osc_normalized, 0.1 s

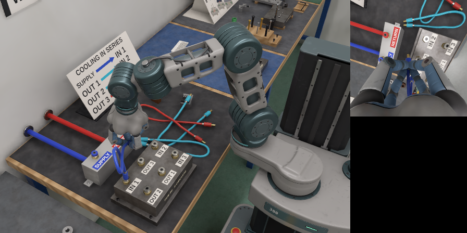R 250 -462 1029, -13 -14 -98, 46 87 -18, 8, tips 0 -11 155, 11 0 155, 0 16 157, -16 0 157. Base. Camera 836 32 1833, -63 -36 -69, -50 87 0

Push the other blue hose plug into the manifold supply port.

[0.047, -0.081, -0.017, 0.058, -0.139, -0.041, 1.00, 0.000, 0.000, 0.000, 0.000, 0.000, 0.000, 0.000, 0.000, 0.000, 0.000, 0.000, 0.000, 0.000, 0.000, 0.000]
